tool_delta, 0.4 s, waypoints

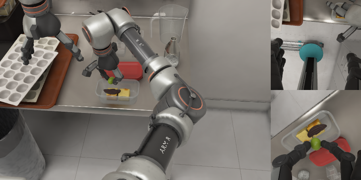R -109 711 656, 6 99 9, -81 0 58, 18, tips 0 -19 145, 23 94 136, 0 17 147, -23 94 136. L -249 518 571, 0 100 0, 100 0 -8, 126, tips 0 76 145, 23 -74 147, 0 -74 147, -23 -74 147. Camera 817, -2 76 65, 100 3 0

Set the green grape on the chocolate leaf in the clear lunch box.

R504503504500500498485t500503499i500499500m500494498r500499500 L500501500
